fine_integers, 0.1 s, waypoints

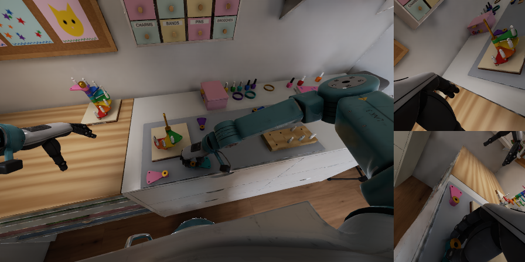R 359 -48 29, 0 0 -100, 32 95 0, 16, tips 15 31 124, 24 61 125, 7 63 126. L 416 304 171, 0 0 -100, -91 42 0, 96, tips 15 12 123, 21 -106 124, 4 -106 125. Base. Head -12 52. Camera 131 -15 537, 60 -13 -79, -21 -98 0
35878,-4757,2872,5064,30987,-63,1606,1520,3082,12441,2384,6084,12544,661,6291,12565,41558,30381,17112,-16923,26464,60,9600,1522,1198,12310,2116,-10566,12424,410,-10621,12529,0,0,0,-2092,9061

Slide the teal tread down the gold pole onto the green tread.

35878,-4757,3872,5170,30976,23,108,1610,3914,12249,2303,5754,12429,639,5711,12356,41567,30299,17107,-16923,26464,62,9600,1522,1198,12310,2116,-10567,12424,410,-10621,12529,-27,-52,-3,-1927,8955
